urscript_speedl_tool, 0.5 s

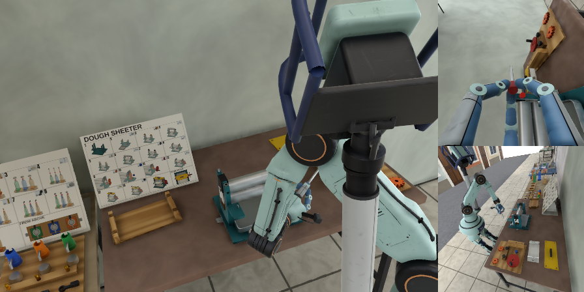R 198 756 827, 58 4 81, -36 91 21, 11, tips 0 -10 146, 12 9 146, -12 8 146. Base. Camera 978, -5 57 82, 100 10 0

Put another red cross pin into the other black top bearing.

speedl(in_tool([-0.058, 0.047, -0.113, -0.16, -0.67, -0.23]), a=5)
rq_move(228)
set_thumb([-0.002, -0.002, 0.000])
set_index([0.000, 0.000, 0.000])
set_middle([0.000, 0.000, 0.000])
set_base([0.000, 0.000, 0.000])
